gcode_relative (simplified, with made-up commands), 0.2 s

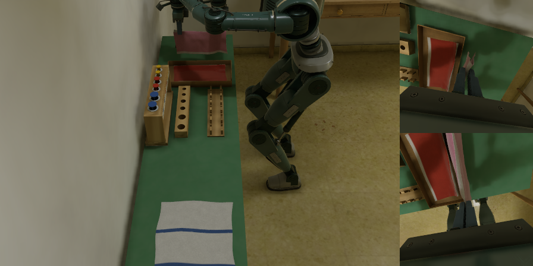R 347 -43 186, 0 0 -100, 1 -100 0, 2. L 529 -49 186, 2 0 -100, 0 -100 0, 8. Base. Camera 345 1685 1195, 5 -72 -69, -100 -3 -4

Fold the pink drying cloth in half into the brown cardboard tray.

T1 G91 G1 X-0.5 Y11.4 Z-8.6 A0.0 B0.0 C0.0 S0.9
T2 G91 G1 X-0.8 Y11.1 Z-9.0 A0.0 B0.0 C0.0 S7.3
